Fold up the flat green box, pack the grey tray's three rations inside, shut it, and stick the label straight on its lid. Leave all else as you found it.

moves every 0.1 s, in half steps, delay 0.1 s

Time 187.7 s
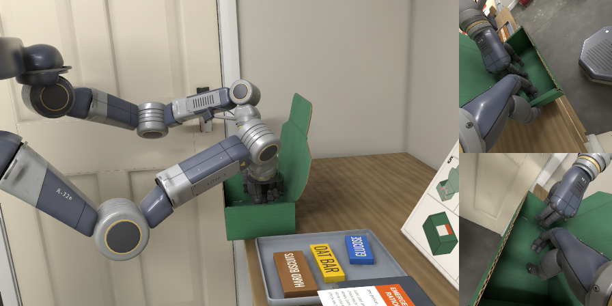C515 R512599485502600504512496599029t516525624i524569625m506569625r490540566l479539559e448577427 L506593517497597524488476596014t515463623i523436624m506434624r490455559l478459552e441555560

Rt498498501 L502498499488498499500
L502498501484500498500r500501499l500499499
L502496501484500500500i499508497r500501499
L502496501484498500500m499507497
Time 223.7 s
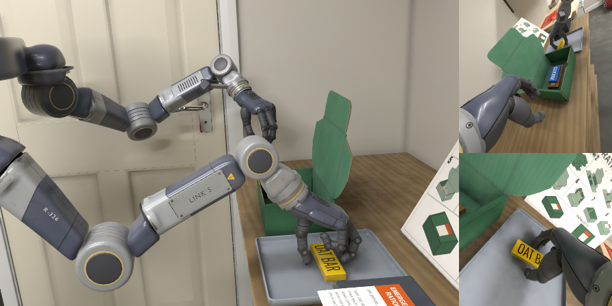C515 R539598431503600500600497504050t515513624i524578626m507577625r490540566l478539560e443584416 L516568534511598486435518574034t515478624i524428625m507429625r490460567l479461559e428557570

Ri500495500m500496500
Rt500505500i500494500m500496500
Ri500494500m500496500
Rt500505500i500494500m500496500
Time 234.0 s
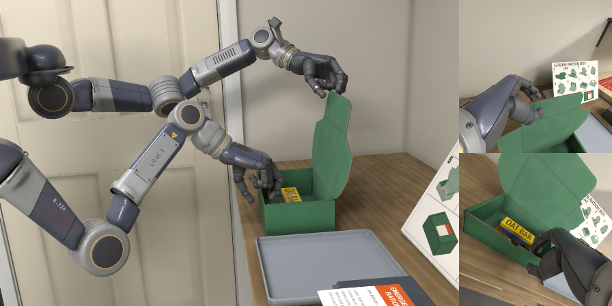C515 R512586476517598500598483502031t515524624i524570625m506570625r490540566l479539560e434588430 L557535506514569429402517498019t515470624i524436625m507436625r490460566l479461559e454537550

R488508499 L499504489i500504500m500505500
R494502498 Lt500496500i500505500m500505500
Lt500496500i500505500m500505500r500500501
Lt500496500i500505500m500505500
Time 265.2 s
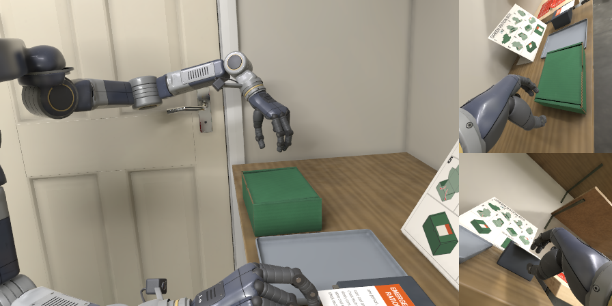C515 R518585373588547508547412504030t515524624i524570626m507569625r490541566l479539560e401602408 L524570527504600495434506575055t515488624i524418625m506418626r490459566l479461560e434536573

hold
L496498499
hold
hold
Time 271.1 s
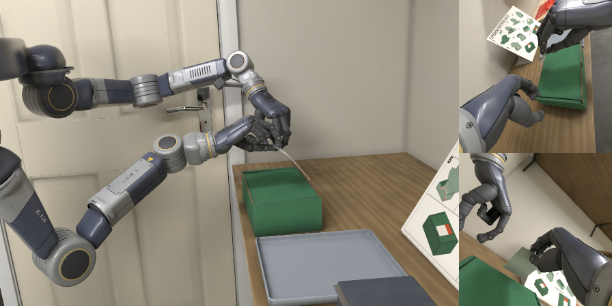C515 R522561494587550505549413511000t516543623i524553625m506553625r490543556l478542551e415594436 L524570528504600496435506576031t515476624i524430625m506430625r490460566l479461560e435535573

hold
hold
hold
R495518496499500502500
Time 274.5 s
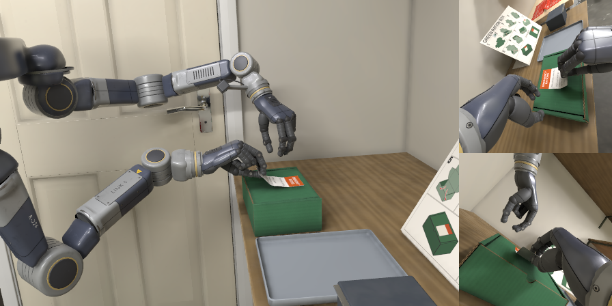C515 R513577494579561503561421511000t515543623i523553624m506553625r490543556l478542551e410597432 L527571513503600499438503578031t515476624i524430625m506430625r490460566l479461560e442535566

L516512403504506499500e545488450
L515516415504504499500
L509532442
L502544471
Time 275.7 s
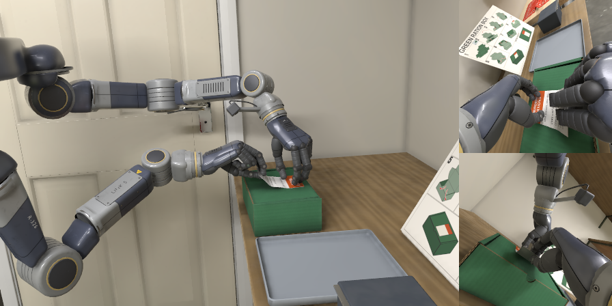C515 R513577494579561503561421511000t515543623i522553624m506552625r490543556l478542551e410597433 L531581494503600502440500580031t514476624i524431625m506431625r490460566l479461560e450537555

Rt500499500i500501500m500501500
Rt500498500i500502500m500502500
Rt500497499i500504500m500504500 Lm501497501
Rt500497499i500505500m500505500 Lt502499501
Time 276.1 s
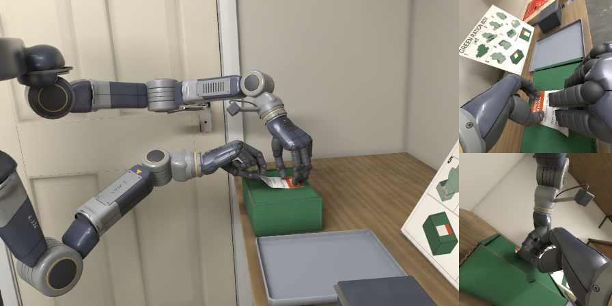C515 R513577494579561503561421511000t515539624i523555624m506554625r490543556l478542551e410597433 L531581494503600502440500580031t514476624i524431625m506431625r490460566l479461560e451537555

Rt500493500i500506501m500507500r500500503l500498504
Rt500493500m500506500r500499504l500499503 Lt502499500
Rt500494500r500498507l501498505 L498516499500502500500m500497501
Ri500501500r500499504l500499503
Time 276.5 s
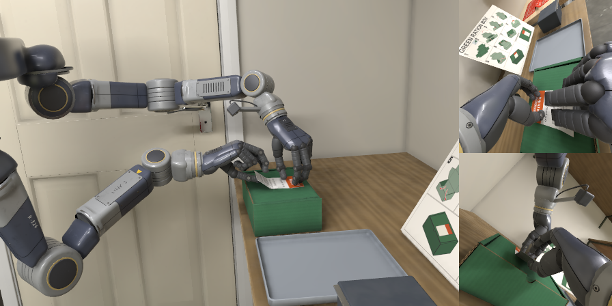C515 R513577494579561503561421511016t515530624i523561625m506562625r490542559l478540554e410597433 L531581494503600502440500580031t515476625i524431625m507431625r490460566l479461560e451537555

Rt500499500i500501500r500501503
R499500498r500500502l500500502 Lt501499500
Rt500501500r500500502 Lm499496501
Rt500502500l501500502
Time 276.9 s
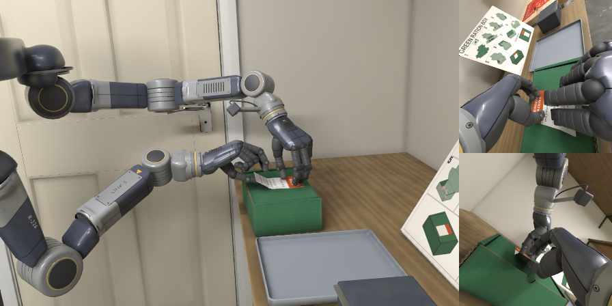C515 R513577494579561503561421511019t515528624i523562625m506563625r490541564l478539557e410597433 L531581494503600502441500580031t515477625i524431625m507431625r490460566l479461560e451537555

Rr500499501l501500502
Rt500502500r500499501 Li499499501
Rt500502500r500499501
R501500498t500502500
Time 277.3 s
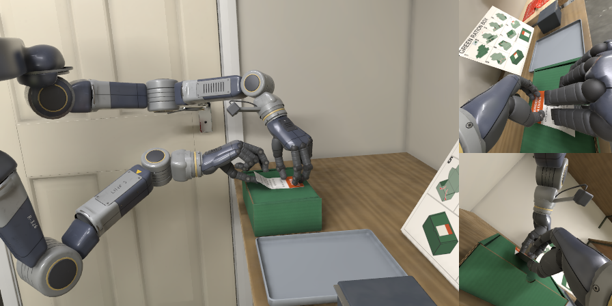C515 R512577494579561503561421511017t515530624i523562625m506563625r490540565l479539559e410597432 L531581494503600502441501580032t515477625i523431625m506429625r490460566l479461560e451537555

Lt501498499m501498501
R501502498
L498516501
Li500497501
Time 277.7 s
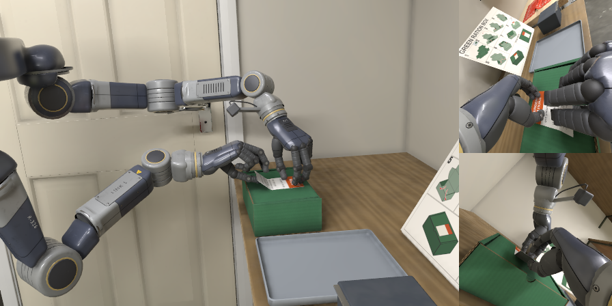C515 R513577494579561503561421511016t515531624i523562625m506563625r490540566l479539559e410597432 L531581494504600501441502580029t516475624i523432625m506429625r490460566l479461560e450538555

Lt499501501m500499501
R494496498 Li501496501
R482488497
R471484494500496500500 Lt499502500
R465482491501492502500 Li501495500m500499501
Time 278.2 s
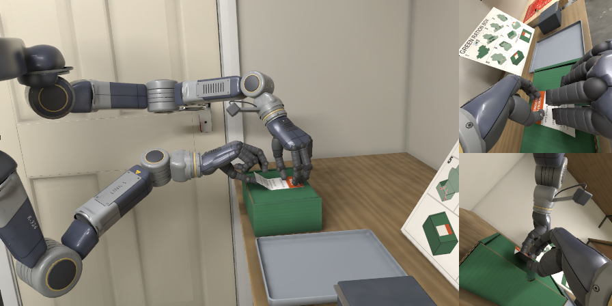C515 R512577494579562503561421510018t516529625i523562625m506563625r490540566l479539559e409597432 L531581494503600501441501580029t517475624i524432625m506430625r490460566l479461560e450537556

R474486481499484510500t499504498 Lt497501500
R490488468500476516500t499505498
R501488457499470518500t498505498 Lt495499500i500496501
R507494452499468520500t499501500 Lt494500500
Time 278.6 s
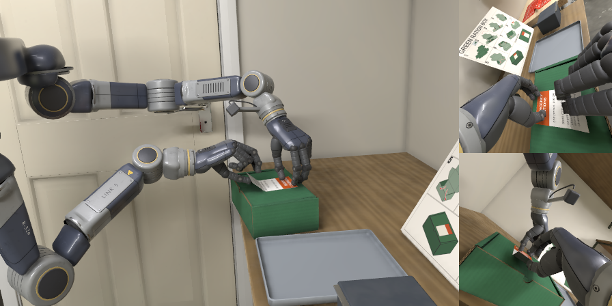C515 R508575490574567511565426518016t516531624i523562625m506563625r490540566l479539559e407599427 L531581494503600501441501580032t518477624i524429625m506430626r490460566l479461560e450537555

R515498454499470518500t500499501 Li499497501m500499500
R517502459499470518500 Lt495500500i499497501
R525502463500476515500
R536502468502484509500 Li500497501
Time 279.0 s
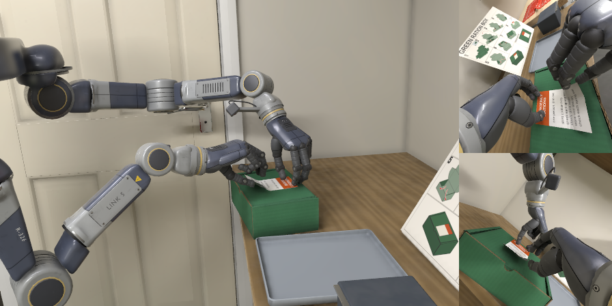C515 R510575480559577526569436534016t514532624i523562625m506563625r490540566l479539559e410599423 L531581493503600501441501580032t515476624i524430625m506430626r490460566l479461560e450537555

R542508474501492504500 Li500497501m500501500
R539512479
R528518487
R512524495 Lt499499500
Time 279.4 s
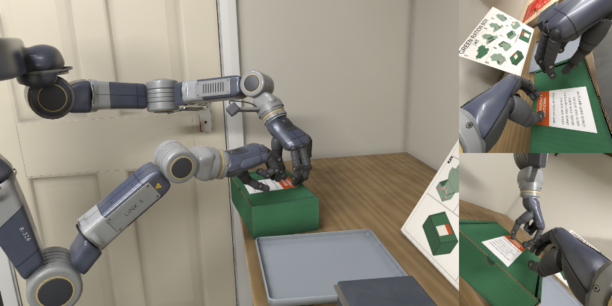C515 R518577475554579530569438539016t515531625i523562625m506563625r490540566l479539559e416598423 L531581493503600501441501580032t513477624i524430625m506430626r490460566l479461560e450537555

R502528499
R498528499 Lt500499500
R500530500t500496501 L497516503
Rt500492502 L489516503t501499500
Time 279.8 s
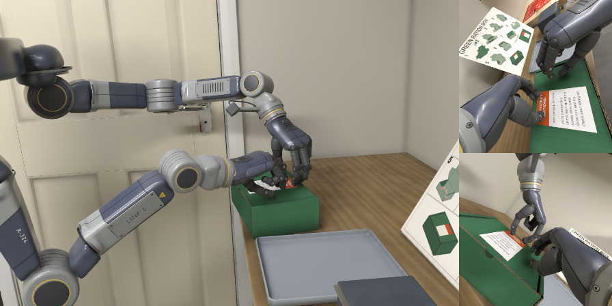C515 R519580474554578531568438539010t515538623i523562625m506563625r490540566l479539559e415598421 L531581493503600501441501580031t513476624i524430626m506430626r490460566l479461560e450537555

Rt500488503 L481516501e489496516
Rt500485504 L471516500t502500500i501499500e489496518
Rt499482504 L465516499e487506517
Rt499480504 L465516499t502501501i501502500e488508515
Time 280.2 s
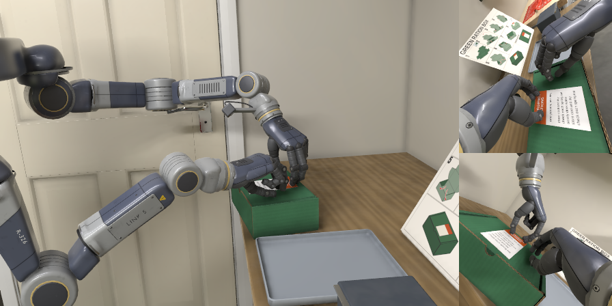C515 R519581474554578531568437538006t516541621i523562625m506563625r490540566l479539559e414599421 L528581493504600501440502580031t513475624i523427626m506430626r490460566l479461560e449537558

Rt499478504 L465514501t502502501i501503500e488506515
Rt499477505 L465514501t503503501e485500519
Rt498475505 L465514499t503504501i501503500e488502515
Rt498474505 L465514499t503505501i501503500
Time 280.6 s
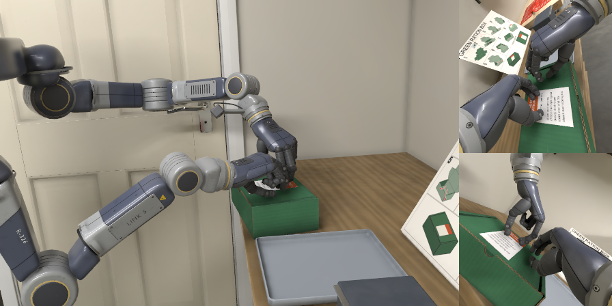C515 R520581474555578531568437538008t516539622i523562625m506563625r490540566l479539559e414599421 L522581493504600501440502580029t513473624i524428626m506430626r490460566l479461560e445537562

Rt498473504 L465514499t503505501
Rt498472504 L465512501i500502500
Rt498470504 L465512499t504505501
Rt498469504 L467512499
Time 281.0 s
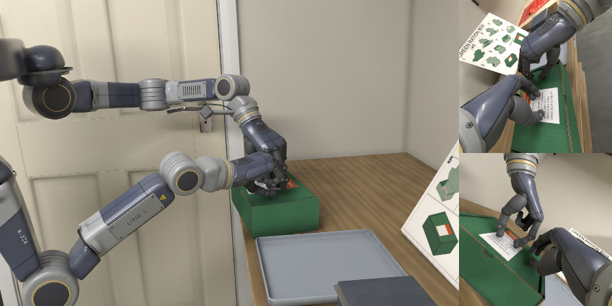C515 R520581474555577531568437538009t516538622i523562625m506563625r490540566l479539559e414599421 L515581493504600501440501580029t514475624i524431626m506430626r490460566l479461560e442537566

Rt498468504 L473512499t504505500
Rt498467503 L484510500501500502500t503505500
Rt498466503
Rt498465503
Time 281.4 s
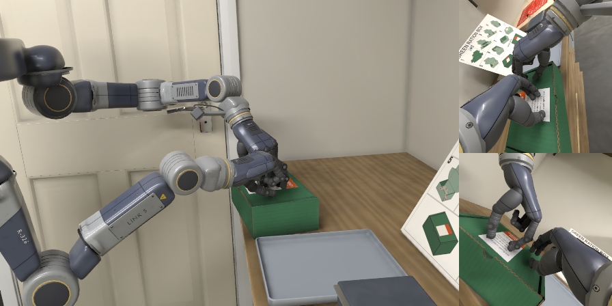C515 R520580474555577531567436538011t515537623i523562625m506563625r490540566l479539559e415599421 L511582492504600501440501580033t517478624i524431625m506430626r490460566l479461560e440538568

Rt498464502 Lt499500500
Rt498463502 L496504501
Rt498463502 L496496501t499499500i500499500
R498526499 L496482501t498498500
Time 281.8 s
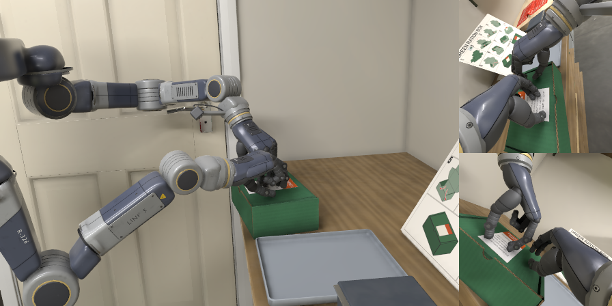C515 R520580474555577531567436538013t515535623i523562625m506563625r490540566l479539559e415599421 L510581492503600502440501580034t517479624i524431626m506430626r490460566l479461560e440538568

R500522500t498463501 L498464499t498497500e504476499
R500518500 L501454504e501470502
R502510499 L502450515500500500500e496472507
R502500499t499469500 L501450534496498499500
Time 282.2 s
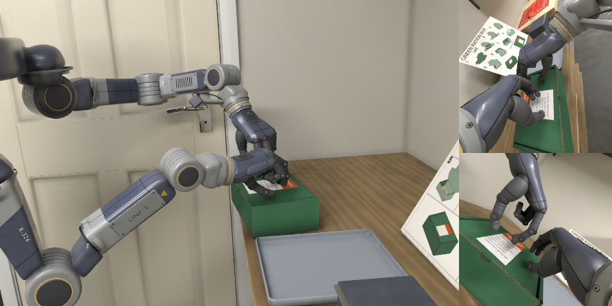C515 R520579475555577531568437538020t515528625i523562625m506563625r490540566l479539559e415598422 L510574493503600502440500580031t515476624i524430625m506430626r490460566l479461560e440534568

R502490499t498474500 L503450557494498498500
R495478495t498479500 L505450572494498498500
R484466483498504501500t498488500 L504452576494498498500
R469460462499510502500t499500501 L504452576492498498500e471494521
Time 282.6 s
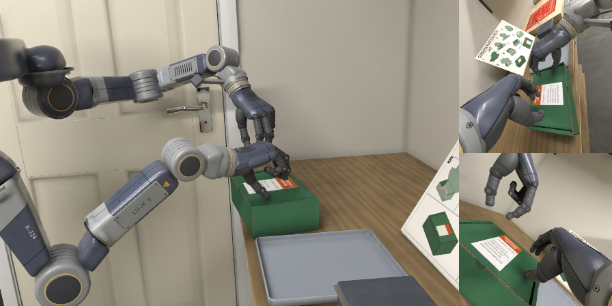C515 R520575474554579530569439539043t514505625i523562625m506563625r490540566l479539559e419597424 L511563507504600498439504579031t515476624i524430625m506430626r490460566l479461560e435531573

R451464443499516504500t501520500e480504499 L504452576492498498500e474490520
R440474430498520506500t501525499 L501464558494498498500
R438480425498520506500t501520498 L499484525
R440478424498520506500
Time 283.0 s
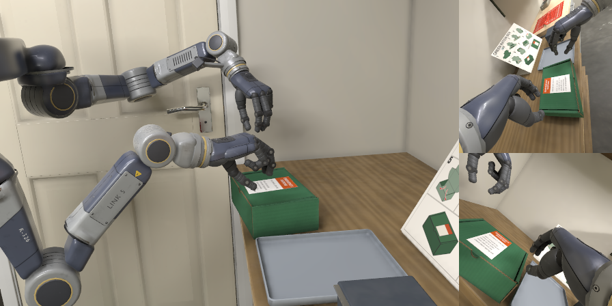C515 R510567461555581522575441530023t514524625i523562625m506563625r490540566l479539559e415598423 L512554521506600492438510578031t515476624i524430625m506430626r490460566l479461560e429530577

R440478424496522505500 L499500496
R452482441497516503500
R474492472499508502500t500501500
hold
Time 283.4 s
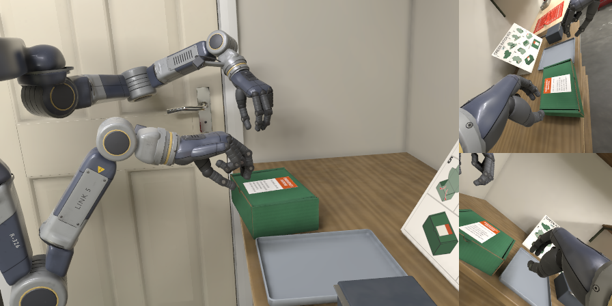C515 R499563447555582514580443521017t515530624i523562625m506563625r490540566l479539559e410600420 L512554521506600493438509578031t515476624i524430625m506430626r490460566l479461560e429530577

R499500498499500502500
hold
hold
hold
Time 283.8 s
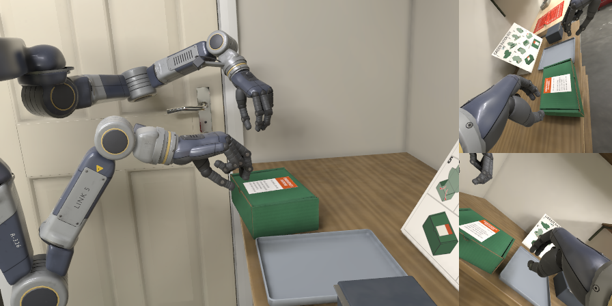C515 R499564447554583514580444521017t515531624i523562625m506563625r490540566l479539559e410600420 L512554521506600493438509578031t515476624i524430625m506430626r490460566l479461560e429530577

hold
hold
L499498498
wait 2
R485520533502494494500t500505500i500496500m500496500
R471542569503488488500i500495500
R465550582504486486500t500505500i500495500m500495500
R466548580505486489500t500505500i500495500m500495500 L497498497
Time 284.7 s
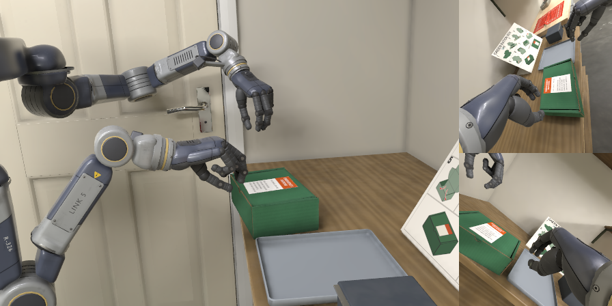C515 R497568454557581517577441524010t515534625i523559625m506560625r490540566l479539559e403602416 L512554521505600493438509578031t515476624i524430625m506430626r490460566l479461560e429530577

R471548577505488491500t500505500i500495500m500495500
R476544572505490491500t500505500i500495500m500495500
R482538566502492492500m500497500
R488534559501494496500t501507498i499496499m500497499
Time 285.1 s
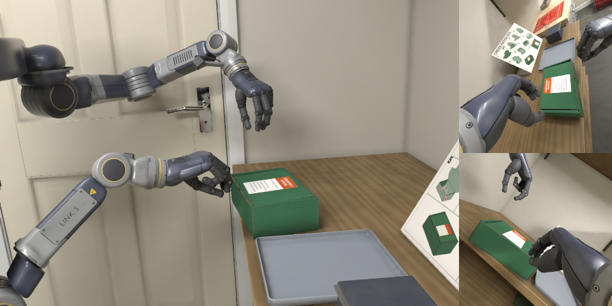C515 R490578472561575525570434528000t515540625i523553626m506554625r490540566l479539559e394602408 L512554520506600493438509578031t515476624i524430625m506430626r490460566l479461560e429530577

R494530554t502516494i498492497m499493497r500500497l500500498
R496528553t503524489i497488495m499489494l500500497
R496528553t502515493i498491496m499493496r500500497l501500497
R497528549t501506498i500496498m500498499r500500497l501501497
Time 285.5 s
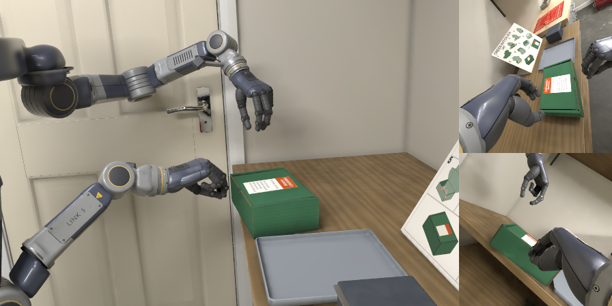C515 R489585485561574527568433530000t515545623i523551625m506550624r490540563l479539558e395602409 L512554520506600493438509578031t515476624i524430625m506430626r490460566l479461560e429530577

R498526547t500500499i500498499m500501500r500500497
R501522542r500500497l500500498
R506516531i500499500r500501498l500501498
R513510520m500499500r499502499l500500499
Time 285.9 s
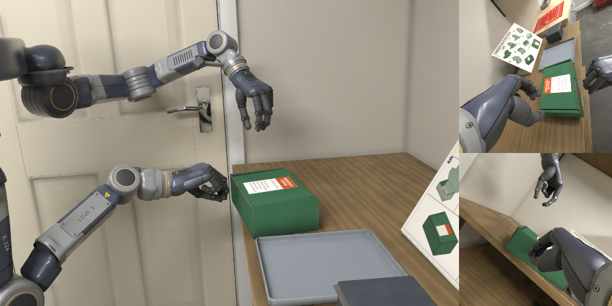C515 R489591496561574526568433530000t515543623i524551625m506552625r490540560l479540554e399602414 L512554520506600493438509578031t515476624i524430625m506430626r490460566l479461560e429530577

R519508513r499501501l500500501
R523506508t500503500i499498499
R522502504r500500501
R522498502
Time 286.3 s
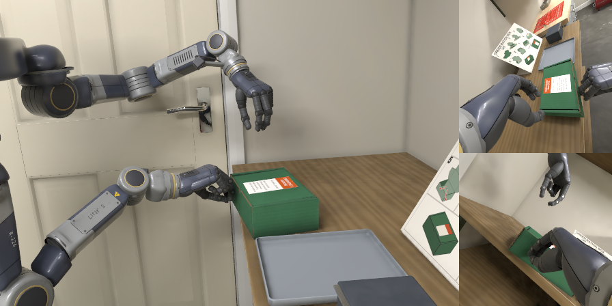C515 R493594500561574526568433530000t515543623i524551625m506551625r490541560l479540554e402602417 L512554520506600493438509578031t515476624i524430625m506430626r490460566l479461560e429530577

R525500501
R525500499
R525500499
R523498500i499497499
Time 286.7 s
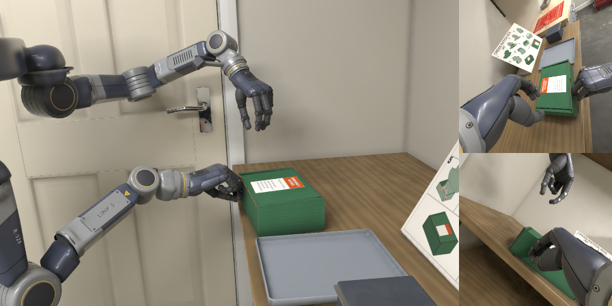C515 R498594500561574527568433530000t515543624i524551625m506551625r490541560l478540555e404601420 L512554520506600493438509578031t515476624i524430625m506430626r490460566l479461560e429530577

R515498500
hold
hold
hold
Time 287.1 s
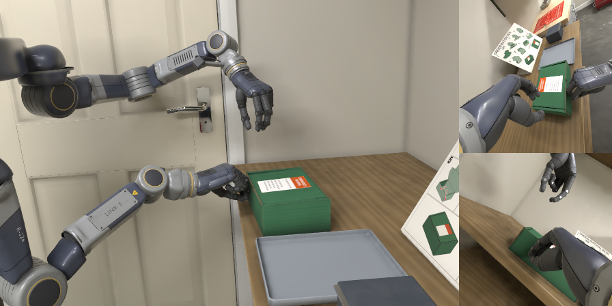C515 R502594501561574527568433530000t515543624i524551625m506551625r490541560l478540555e406600421 L512554520506600493438509578031t515476624i524430625m506430626r490460566l479461560e429530577

R483484479t500501500i500499500m500501500r500500501
R468466456t500493501i501507501m500508501r500500502l500500502
R472452436t500484501i501510500m500514501r500499505l501498503
R481444424t500482500i500513499m500516500r500499505l501498503
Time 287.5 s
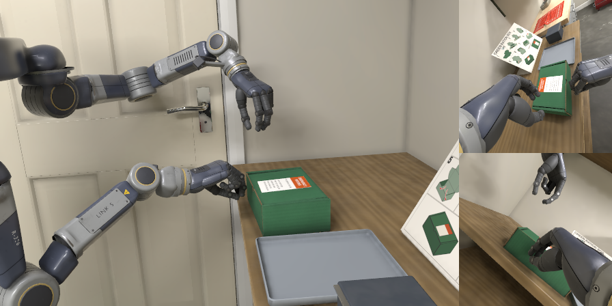C515 R498589494561574527568433530001t515539625i524555626m506556625r490541562l478540556e403601418 L512554520506600493438509578031t515476624i524430625m506430626r490460566l479461560e429530577

R485440417i499513500r500500502l500499502
R485440417r500500501
R487438420l500501501
R488444424
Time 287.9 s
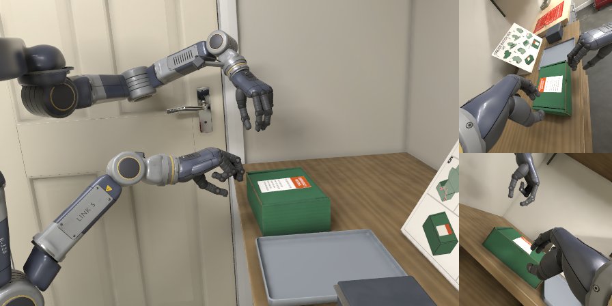C515 R495576477561574527568433530030t515524624i523569626m506570625r490540566l478538559e399602413 L512554520506600493438509578031t515476624i524430625m506430626r490460566l479461560e429530577

R490464452
hold
hold
hold
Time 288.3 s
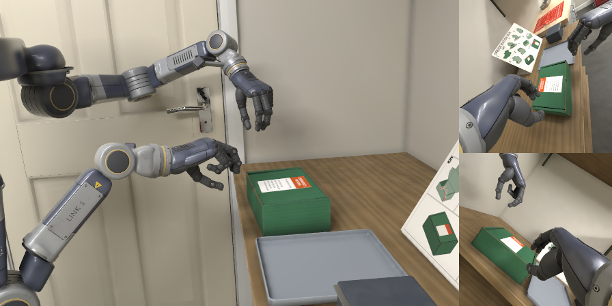C515 R494570469561574527568433530031t515524624i523569626m506570625r490540566l479539559e399602412 L512554520506600493438509578031t515476624i524430625m506430626r490460566l479461560e429530577

hold
hold
hold
hold
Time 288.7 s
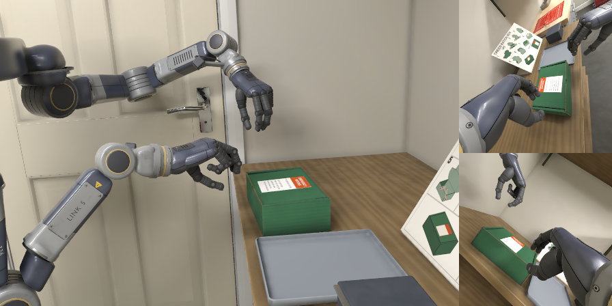C515 R494570469561574527568433530031t515524624i523569626m506570625r490540566l479539559e399602412 L512554520506600493438509578031t515476624i524430625m506430626r490460566l479461560e429530577

hold
hold
hold
hold
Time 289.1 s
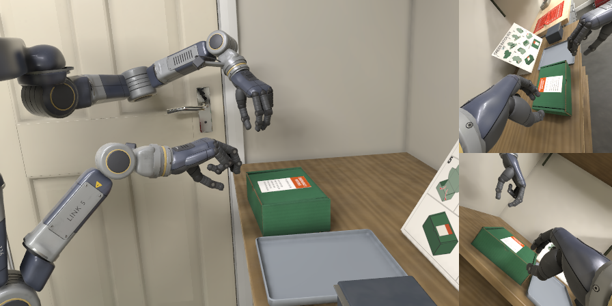C515 R494570469561574527568433530031t515524624i523569626m506570625r490540566l479539559e399602412 L512554520506600493438509578031t515476624i524430625m506430626r490460566l479461560e429530577

done
